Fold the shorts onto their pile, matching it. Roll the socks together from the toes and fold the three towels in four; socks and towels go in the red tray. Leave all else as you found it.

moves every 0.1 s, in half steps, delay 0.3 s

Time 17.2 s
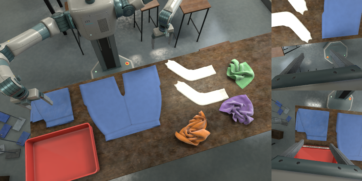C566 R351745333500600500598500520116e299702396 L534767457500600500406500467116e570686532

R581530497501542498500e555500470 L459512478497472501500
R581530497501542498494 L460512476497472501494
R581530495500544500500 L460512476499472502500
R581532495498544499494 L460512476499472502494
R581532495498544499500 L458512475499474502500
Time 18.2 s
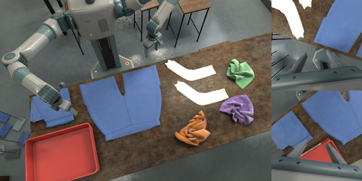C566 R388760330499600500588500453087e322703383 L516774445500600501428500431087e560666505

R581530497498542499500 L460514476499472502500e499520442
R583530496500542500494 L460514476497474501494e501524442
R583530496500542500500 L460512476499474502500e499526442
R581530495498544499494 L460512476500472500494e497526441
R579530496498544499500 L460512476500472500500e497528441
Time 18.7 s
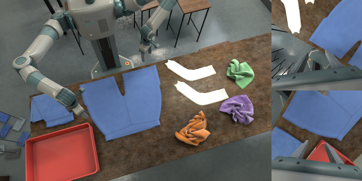C566 R406767329500600500567500426075e338706379 L507777439500600501445501416075e555663491

R579530496498544499494 L458514475498472499494e497530441
R581530497499542497500 L458512475497474501500e496530445
R581532497499542497494 L457514477499474502494e492530443
R581530497498542499500 L458512475499472502500e485522445
R581530497498544499494 L457512477500472500494e481520443
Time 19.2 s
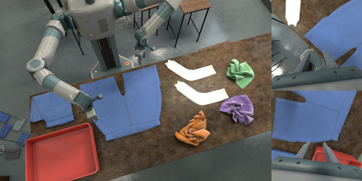C566 R425774327499600500538501408057e356709376 L498781433501600500464501407057e554669478

R581530497498544499500 L458512475498472499500e476512446
R574530496498540499500 L461512479500474500500e473508449
R550518498498528499500 L472508485499482502500e479502466
R523508500
hold
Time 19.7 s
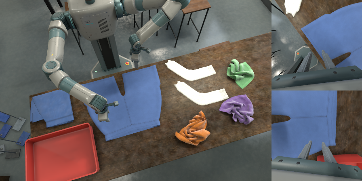C566 R444782326500600500505500400045e375713377 L490784427501600500485501401045e551673466

hold
hold
hold
hold
R496498500 L497498501
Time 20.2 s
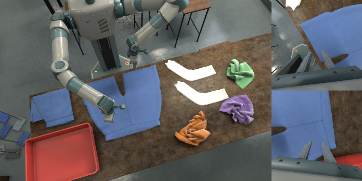C566 R451785326500600500493500400045e383715378 L486785425500600500493500400045e548672462

R496498500 L497496503
hold
hold
L497498501
hold
hold
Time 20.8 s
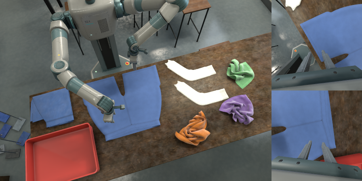C566 R451785325500600500493500400045e383715378 L486785425500600500493500400045e548672462

B502500504
B509500516
B519501533
B528502549
L505504498500500500500 B533502560
B536502565
B536503565
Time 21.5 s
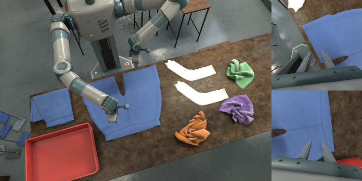C566 R460784324501600499498499400045e391715374 L491784426500600500498500400045e551672465

R493492506500500500500 B533503560
B527502549
L495496502 B519501535
B509500518
hold
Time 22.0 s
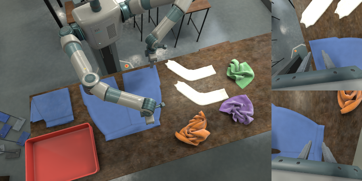C566 R512785323500600500521500402045e432715356 L518785429500600500521500402045e567672482

hold
hold
hold
hold
hold
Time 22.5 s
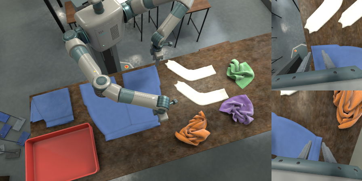C566 R525784326500600500528500404045e444715353 L524785432500600500528500404045e570672487

hold
hold
R493522502 L496522500e516532487
R496548500 L497546501e528558478
R496568499 L500566500e528566472
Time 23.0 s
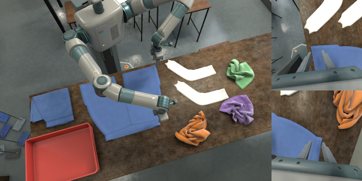C566 R526785326500600500528500404045e444715353 L525785432500600500528500404045e570672487

R498568495 L502568501e519556469
R494566498 L499568502e512548468
R493562497 L497564501
R494552500 L496552500
R496540500 L497540501
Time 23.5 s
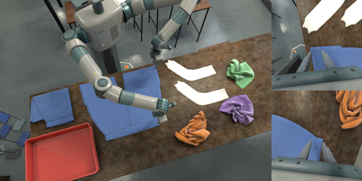C566 R525795325500600500527500404045e444721352 L525795431500600500528500404045e574682483

R497530501 L497530501
R496526500 L497528501
R497516501
L497508501
hold
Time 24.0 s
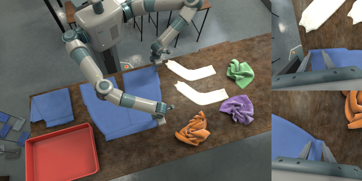C566 R525807325500600500528500404045e444728352 L525807432500600500528500404045e575689478

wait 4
R497498503
hold
R497498503
hold
hold
R497502503 L498502499
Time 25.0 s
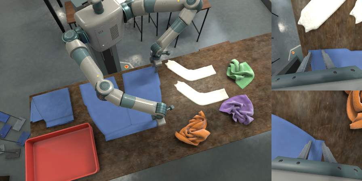C566 R525809325500600500527500404045e445729352 L525809432500600500528500404045e576691477

R497504503 L498504499
hold
R497504501
hold
hold
R497502501500500500493 L497504501500500500493
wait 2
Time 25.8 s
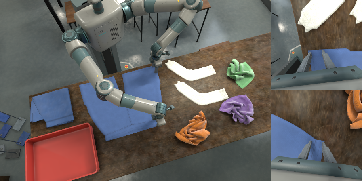C566 R525809325500600500527500404045e445729353 L525809432500600500528500404045e576691476

L499502502
R497502503501500498494 L499502502498500499494
hold
L497502501500500500497
L498502499500500500490
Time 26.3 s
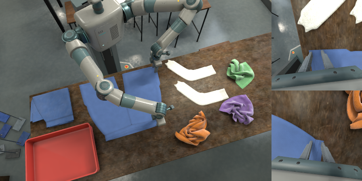C566 R525809325500600499527500404038e445729353 L525809431500600500528500404039e576691476

hold
L499502502500500500509
R497502501502498501493 L499502502501500498503
hold
hold
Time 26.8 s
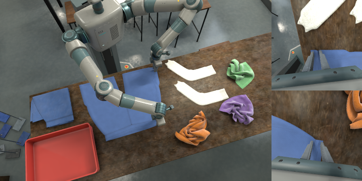C566 R525809325501600500527499404033e444729352 L525809431500600500528500404023e576691477

R497502503
hold
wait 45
R497502503500500500493 L497502501500500500493
hold
hold
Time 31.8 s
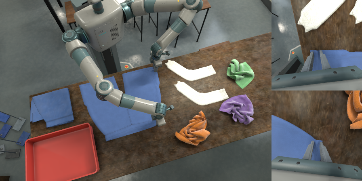C566 R525809325501600500528500404026e444729352 L525809431500600500528500404026e576691476

hold
R497502501500500500493 L499502502500500500493
hold
hold
hold
R496502500500500500495 L499502502500500500495
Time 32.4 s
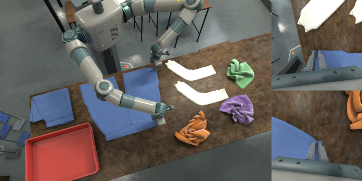C566 R525809325501600500528500404013e444729352 L525809431500600500528500404013e576691476

hold
R496502500
hold
L497502503501500498495
hold
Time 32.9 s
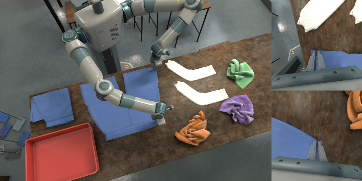C566 R525809325501600500528500404008e444729352 L525809431500600500528500404008e576691477

hold
hold
hold
hold
hold
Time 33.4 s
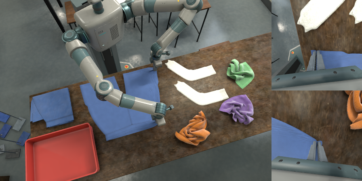C566 R525809325501600500528500404008e444729352 L525809431500600499528499404005e576691476

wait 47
L499498504500500500518
L499496504500500500540
R497502501499500502495 L499494504500500500524
L497486501
L497456501
L498424499e492456531
L496402500e489442541
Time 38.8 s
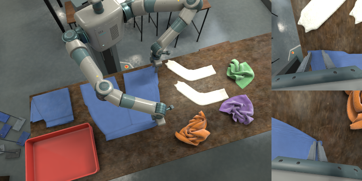C566 R525809325501600500528500404004e444729352 L525809432500600499528499404045e576691477

L496396500e487442544
L497394501e483444545
L497400501e485452546
L497430501
hold
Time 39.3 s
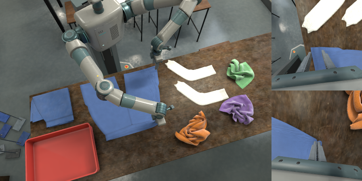C566 R525809325500600500528500404003e445729353 L525793432500600499528499404045e574680484

hold
hold
hold
hold
L497498501
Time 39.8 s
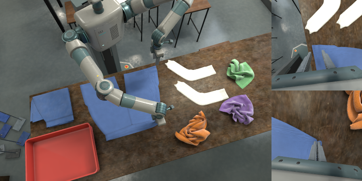C566 R525809325500600500528500404003e445729353 L525780432500600499527499404045e572673491

L501496503500498500500
L506494502
L512494502498496499500
L518492505498494499500
L523488507496494499500e501494526
L527486508496492499500e500490532
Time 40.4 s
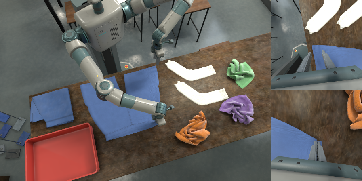C566 R525809325500600500528500404003e445729353 L526779432500600499528499404045e572673492

L531484510494492498500e501490537
L535484514494490498500e501492543
L539482515494490498500e502494550
L543480517494488498500e501496554
L545478517492488499500e500498560
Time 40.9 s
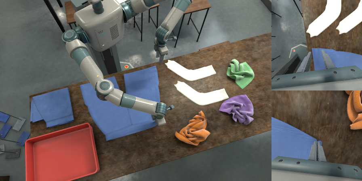C566 R525809325500600500528500404003e445729353 L532777433501600496534496406045e572672499

L546478520492486499500e501500565
L546478524491486501500e500502571
L546478526489486500500e499506575
L546478526489484502500e499510579
L545478528489484502500e498516578
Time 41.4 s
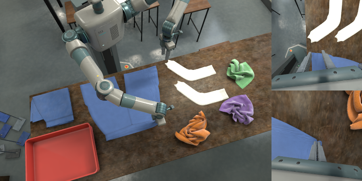C566 R525809325500600500528500404003e445729353 L543773437502600491543491410045e573671513

L544480530488484504500e497520580
R496502500 L542484531485486505500e494526581
L540486530485486505500e496532582
L535490531484486507500e495540580
L532492529486484508500e496546576
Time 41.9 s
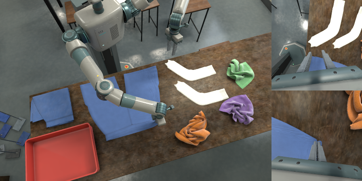C566 R525809325500600500528500404003e445729353 L554768444501598481553484417045e572674533

L525498529486486509500e495552573
L521502529487486510500e495556569
L517506528487486510500e495560562
L513512528489486511500e495564556
L507516526491488512500e498568551
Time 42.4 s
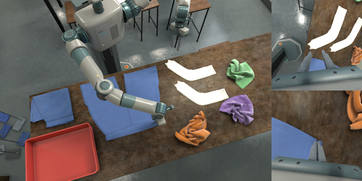C566 R525809325500600500528500404003e445729352 L561767451497595469564478426045e571684553

L501520524493488512500e499570540
L496524522495490513500e500568534
L491528518497490514500e501566524
L484530513499492515500e506572513
L480530507499494515500e508576507
